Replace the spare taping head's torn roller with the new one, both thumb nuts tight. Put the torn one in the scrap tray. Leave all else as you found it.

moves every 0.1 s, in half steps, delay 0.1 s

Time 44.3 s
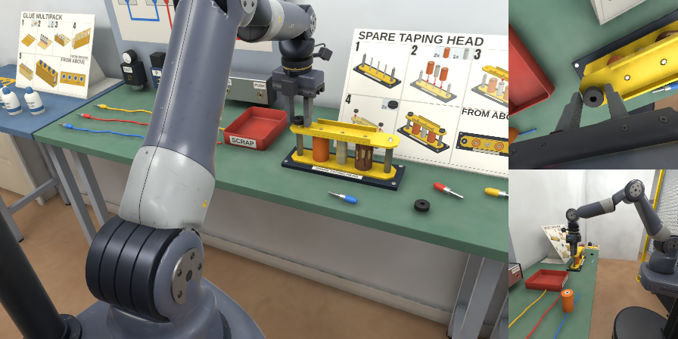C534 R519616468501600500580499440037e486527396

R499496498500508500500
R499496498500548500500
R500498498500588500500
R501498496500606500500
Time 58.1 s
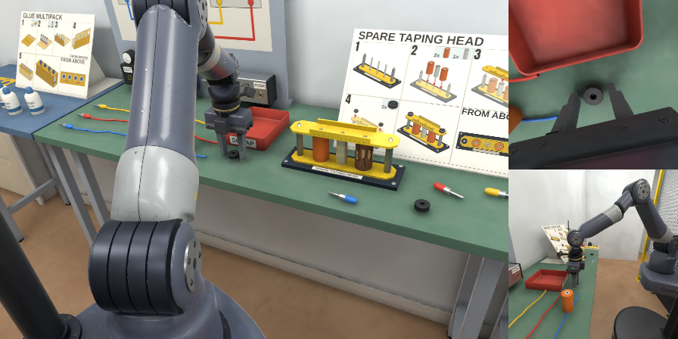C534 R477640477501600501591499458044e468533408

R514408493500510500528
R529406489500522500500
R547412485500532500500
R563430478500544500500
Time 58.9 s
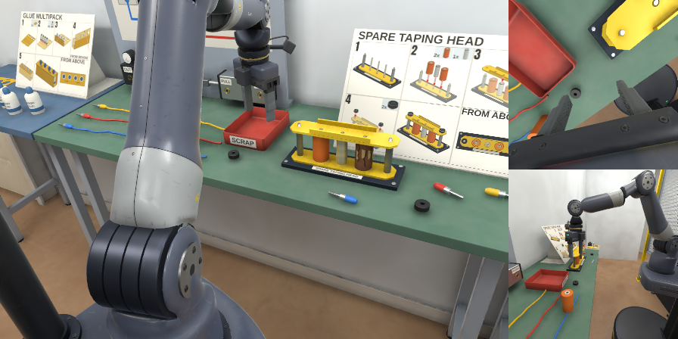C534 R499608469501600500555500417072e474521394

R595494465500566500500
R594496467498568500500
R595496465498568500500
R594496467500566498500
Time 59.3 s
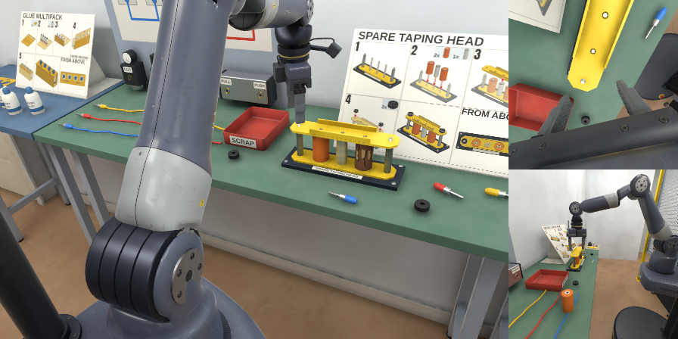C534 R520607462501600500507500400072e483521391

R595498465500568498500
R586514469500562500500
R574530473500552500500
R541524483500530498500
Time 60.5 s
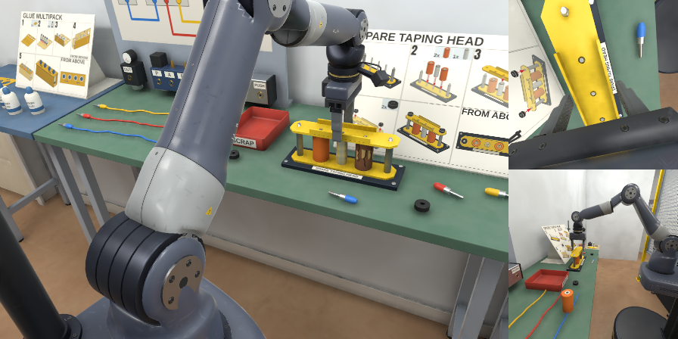C534 R543617454501600500452501412068e496527391

hold
R500498498500498500460
R500498498500498500460
R499498496500500500460
hold
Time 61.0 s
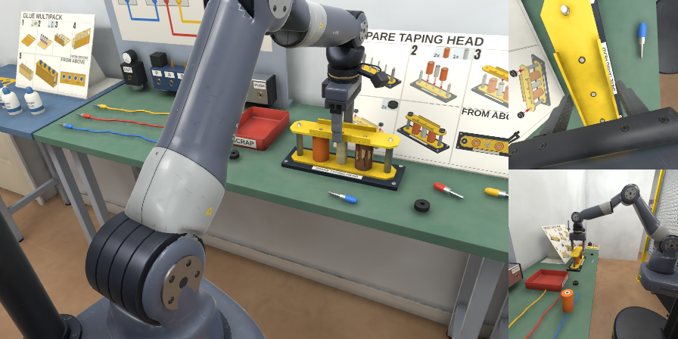C534 R543618454501600500453501412068e497528391

R500498498
hold
R499498498500500500460
R499498498500500500490
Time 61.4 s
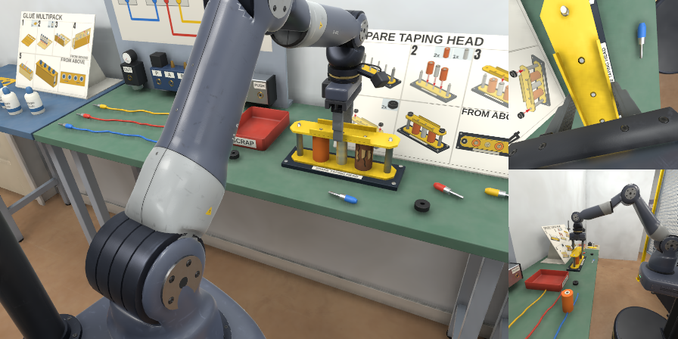C534 R543618454501600500452501412056e497528391

R499498498500500500490
R500498498500500500490
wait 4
R499480498
R495462497
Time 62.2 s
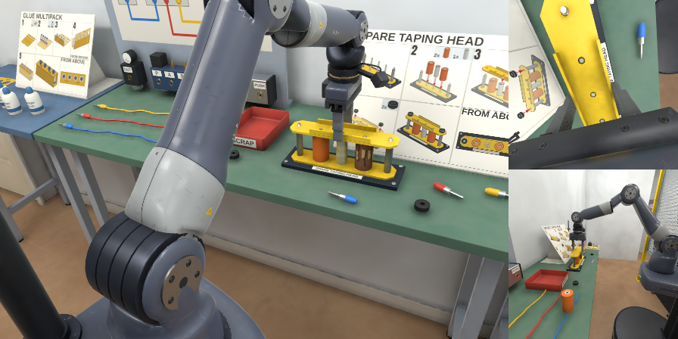C534 R543617454501600500452500412056e497528391

R467450490
R436452483
R413468475
R404490473
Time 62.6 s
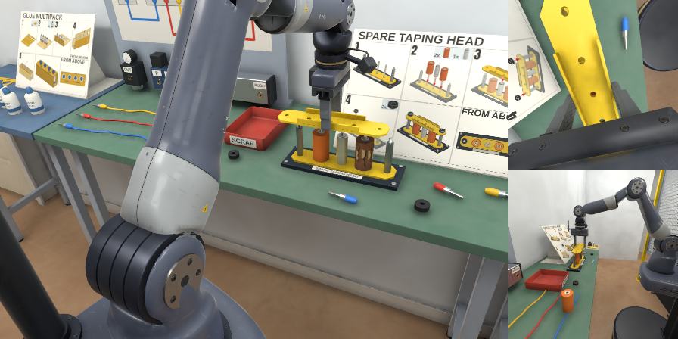C534 R533608452502600500452501412056e491522387

R402508472
R406522471
R422546475
R439570481
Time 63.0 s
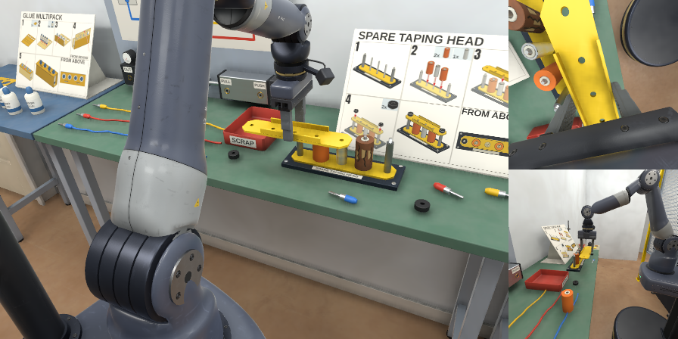C534 R512612446502600500453501412056e480514380

R458588486
R476592490
R487588493
R495574495
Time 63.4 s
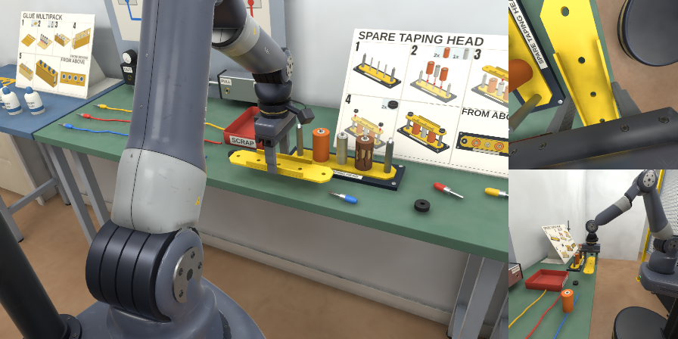C534 R504632444501600500453500412056e479516385

R499548498
R500522498
R500506498
hold
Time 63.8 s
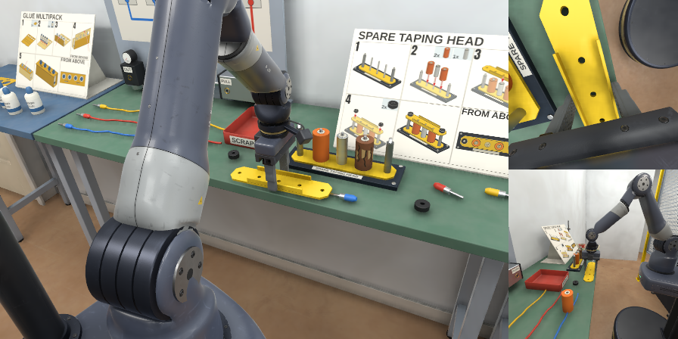C534 R504641444502600500453501412056e481521391

hold
R499504496501500502512
hold
R500502498
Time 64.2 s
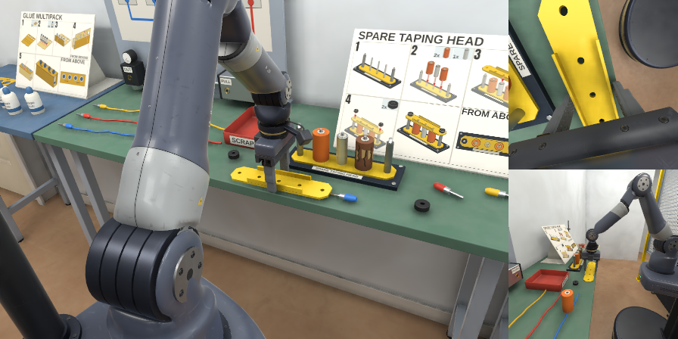C534 R504641444502600500453501412061e481521391

hold
hold
hold
R500470498
R502440499500504500482
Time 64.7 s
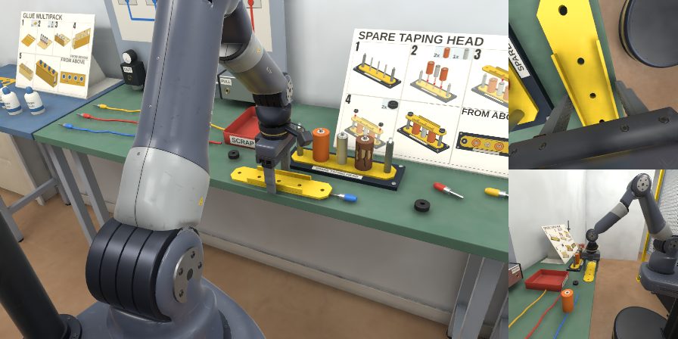C534 R504641444501600500453501412068e481521391

R515418495503520497500
R533414491507540496500
R555422484512566495500
R571442480516586494500
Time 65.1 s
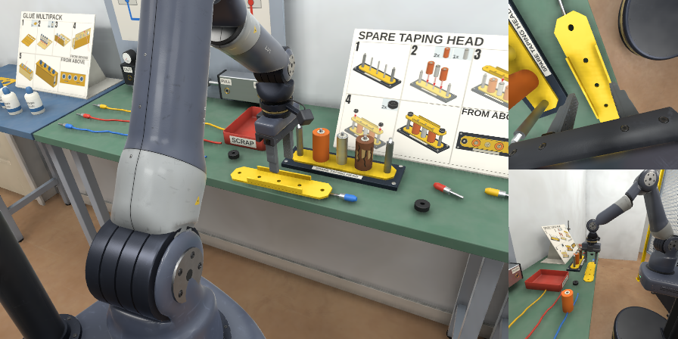C534 R508626444503600503439504421050e479514382

R578458482522596495500
R582466485526600496500
R586472492527598500500
R592474502528594503500
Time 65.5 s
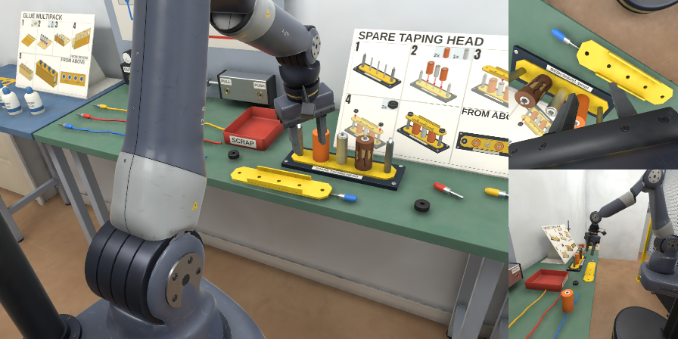C534 R522616440511599512406514470050e481510373

R596476519528586505500
R593480533525576506500
R585500539523564506500
R574518536519550505500
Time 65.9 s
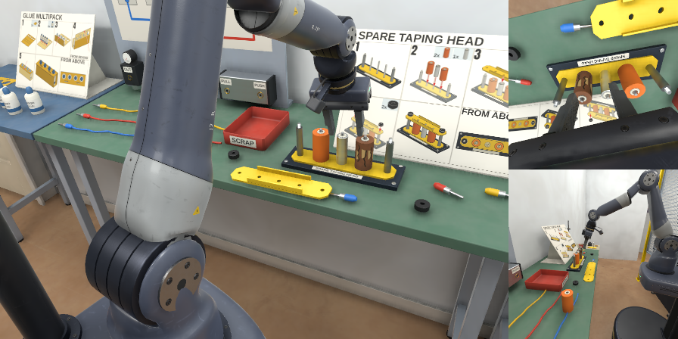C534 R544610444520595523411508545050e487512373

R544518521512528503500
R513504505504510499500
hold
hold
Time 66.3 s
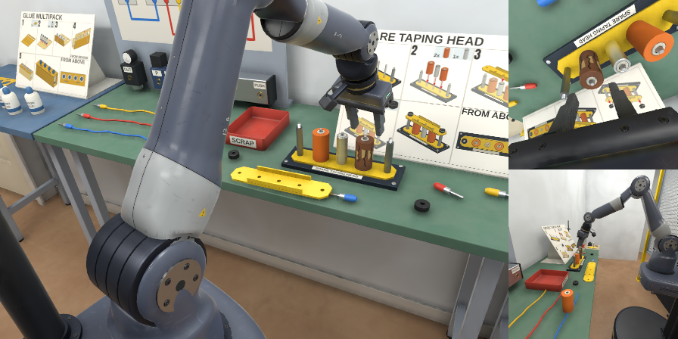C534 R555613449524593527425501566050e493517378

R499518498
R499538498
R499544498
R499540498
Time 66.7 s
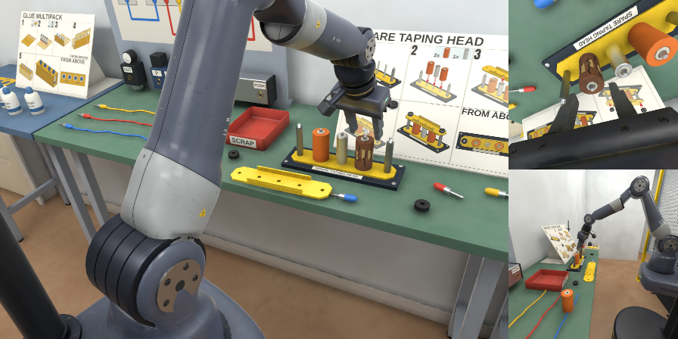C534 R555617449525593527425501566050e494518379

R499528498
R499514498
R499504498
hold
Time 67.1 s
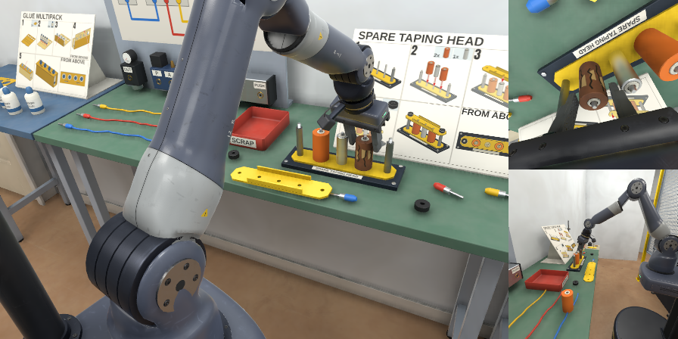C534 R554623449525593527425501566050e496520381

hold
R500498498500498500460
R500498498500498500460
R500498498502500500460
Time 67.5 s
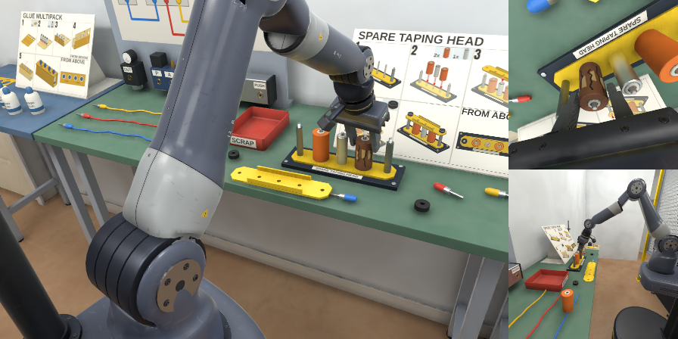C534 R554624449525593527424501565044e496520381

R499498498502500500490
R498498500500500500490
R498498500500500500490
hold
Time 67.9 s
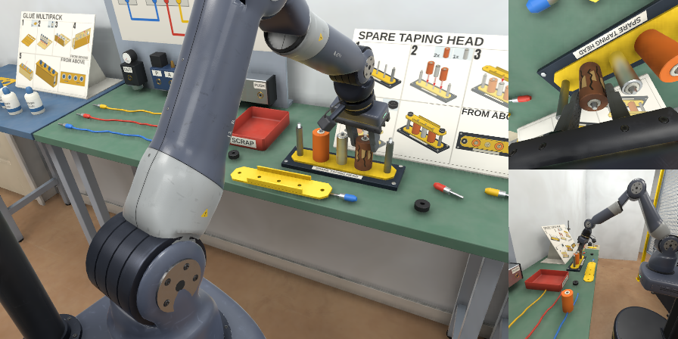C534 R554624449524593527424501565038e496520381

R500498498
hold
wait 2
R499462498
R500428500
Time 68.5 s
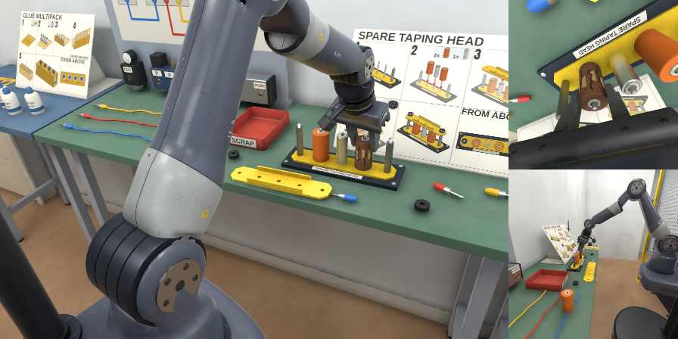C534 R554624449524593527424501565038e496520381

R498412500
R498414501
R489416510500498500500
R476424523500496500500
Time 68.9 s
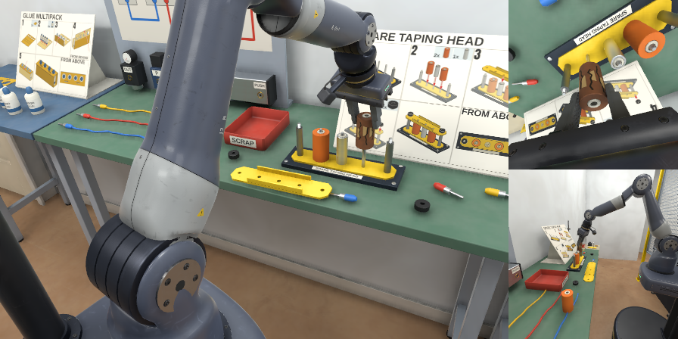C534 R554607449525593527424501565038e491515376

R448448547501490502500
R432478560500486502500
R424494568500486500500
R423496570502486500500
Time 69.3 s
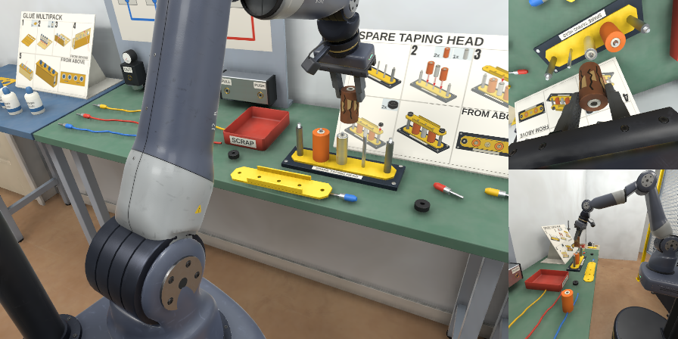C534 R545596458522593528420501560038e486514377

R424496568502484500500
R424496568500484500500
R424496570500486500500
R424496568502486500500
